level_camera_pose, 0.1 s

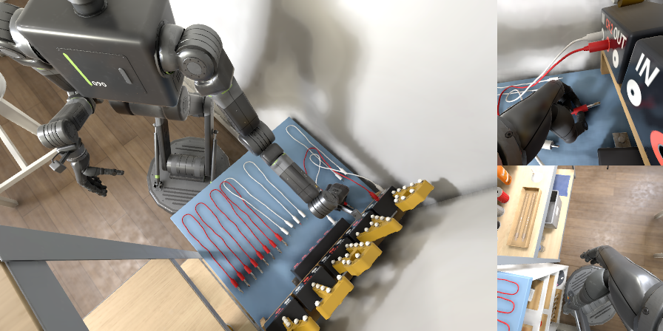R -443 819 239, 69 72 -12, -68 58 -45, 96, tips 15 -12 123, 21 106 124, 4 106 125, -13 107 122, -28 104 102. L 394 944 202, 36 91 -22, -50 0 -86, 1, tips 18 -35 105, 18 -57 107, 7 -43 69, -10 -40 62, -21 -40 55. Base. Camera 940, 3 94 35, 100 -3 0
R389705310569572488432558455096t500500500i500500500m500500500r500500500l500500500 L599736300536591478450500414001t500500500i500500500m500500500r500500500l500500500 B500500500

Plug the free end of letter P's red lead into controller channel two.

L599736300536591478450500414000t501489495i502510495m500500497r500500497l500500498
